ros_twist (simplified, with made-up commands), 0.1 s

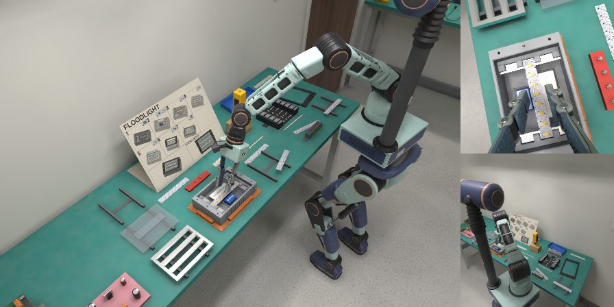R 231 646 86, -6 34 -94, 98 19 0, 30. Base. Camera -492 1201 1112, 56 -46 -69, -64 -77 -1

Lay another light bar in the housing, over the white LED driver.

twist: {linear: {x: 0.153, y: -0.086, z: 0.064}, angular: {x: -0.01, y: 0.02, z: 0.05}}
gripper: {position: 0.034}
cmd_vel: {linear: {x: 0.000, y: 0.000}, angular: {z: 0.00}}
